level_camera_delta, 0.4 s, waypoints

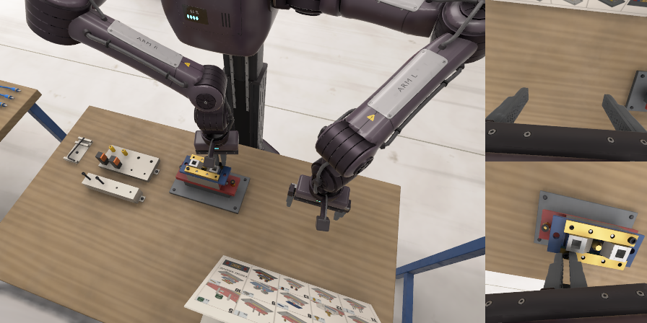R -84 707 404, -1 100 0, -100 -1 2, 8. L 160 685 248, 0 100 0, -95 0 31, 110. Base. Camera 857, -2 87 49, 100 3 0

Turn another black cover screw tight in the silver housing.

R503500499500558500492 L500500500 B500500500
